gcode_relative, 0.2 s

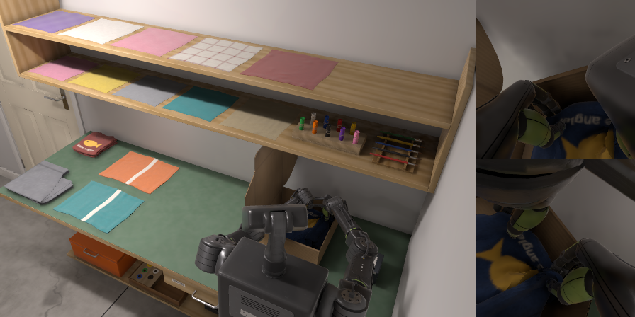R 705 10 76, 10 -1 -99, 93 35 9, 3, tips 16 41 123, 21 58 125, 4 58 125, -12 55 122, -28 56 109. L 708 119 75, 11 -2 -99, -90 -43 -9, 5, tips 16 -38 123, 21 -58 125, 4 -59 125, -13 -54 122, -28 -56 109. Base. Camera -698 -260 1384, 72 38 -58, 46 -89 0

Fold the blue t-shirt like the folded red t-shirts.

T1 G91 G1 X1.4 Y-1.4 Z18.6 A-0.3 B-1.0 C0.4 S0.0
T2 G91 G1 X1.3 Y-0.6 Z19.0 A-0.3 B-1.0 C0.8 S0.0
